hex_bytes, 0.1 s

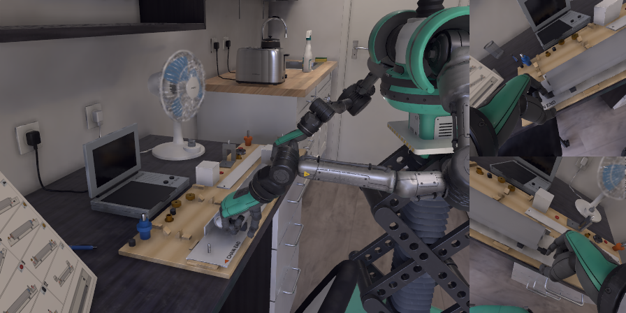R 155 459 1197, -6 98 -20, -94 1 34, 13, tips 15 27 124, 15 67 125, 6 44 74, -10 40 66, -22 39 59. L 16 458 803, 7 98 18, 94 -1 -34, 13, tips 15 -27 125, 15 -67 126, 6 -44 74, -10 -41 66, -22 -39 60. Base. Camera 511, 0 33 94, 100 0 0

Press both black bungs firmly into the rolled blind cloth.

819802808800800800DD1800800800800800800800800800800800800800800800813800801800800800DE4800800800800800800800800800800800800800800800800800800
